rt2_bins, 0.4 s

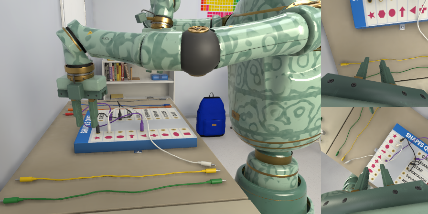R 435 1 255, 18 20 -96, 74 -67 0, 31. L 629 143 137, -4 -11 -99, -94 34 0, 30. Base. Camera 539 831 359, -14 -95 -26, -99 15 1

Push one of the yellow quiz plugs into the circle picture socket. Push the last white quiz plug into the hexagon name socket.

0 99 165 116 88 162 61 184 143 140 123 172 112 58 186 128 128 128
